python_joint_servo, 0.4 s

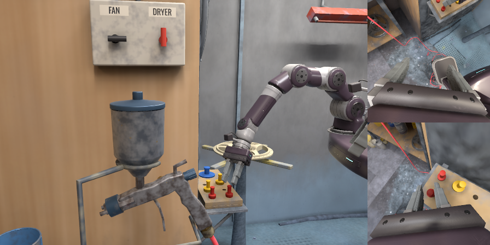R joints -19 40 33 70 79 25 71, 560 99 72, 32 52 -79, 84 -54 -1, 30. L joints 55 -18 1 145 33 51 78, 244 317 271, 39 -20 -90, -44 -90 0, 94. Torso joints 701. Base. Camera 632 1087 473, 10 -98 -19, -100 -10 0
right.servo_j([-0.324, 0.697, 0.574, 1.229, 1.377, 0.433, 1.237])
right.gripper.move(0.030)
left.servo_j([0.957, -0.316, 0.017, 2.537, 0.567, 0.898, 1.362])
left.gripper.move(0.094)
torso.move(0.701)
base.move(0.000, 0.000, 0.000)

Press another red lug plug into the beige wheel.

right.servo_j([-0.326, 0.720, 0.612, 1.188, 1.425, 0.428, 1.187])
left.servo_j([0.960, -0.318, 0.017, 2.537, 0.568, 0.899, 1.359])
